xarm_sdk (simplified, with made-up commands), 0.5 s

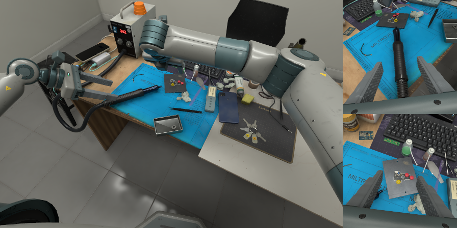R 691 117 864, 57 -6 -82, -10 -99 0, 72. L 561 326 836, 44 -65 -62, -83 -56 0, 74. Camera 128 16 1323, 59 10 -80, 18 -98 0
right.set_servo_cartesian([690.5, 116.7, 864.3, 180.0, -35.1, -5.9])
right.set_gripper_position(479)
left.set_servo_cartesian([561.2, 325.6, 836.2, -179.7, -51.9, -56.1])
left.set_gripper_position(489)

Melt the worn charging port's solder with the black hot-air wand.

right.set_servo_cartesian([690.6, 116.8, 864.2, 179.9, -35.0, -5.9])
left.set_servo_cartesian([574.8, 312.4, 776.5, -180.0, -52.0, -56.0])
